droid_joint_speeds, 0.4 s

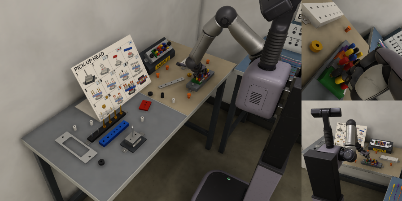R joints 137 -11 6 117 -56 -50 157, 407 -214 914, 3 -14 -99, -10 -99 14, 0, tips 18 37 68, 15 39 104, 5 37 62, -8 34 56. Torso joints 785. Base. Camera -48 1016 1833, 40 -64 -65, -85 -53 0

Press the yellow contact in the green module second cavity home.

[0.06, 0.07, 0.01, -0.13, 0.05, -0.14, -0.19, 1.00, 0.000, 0.000, 0.000, -0.002, 0.000, 0.001, 0.000, 0.000, 0.000, 0.000, 0.000, 0.000, 0.003, 0.000, 0.000, 0.000]
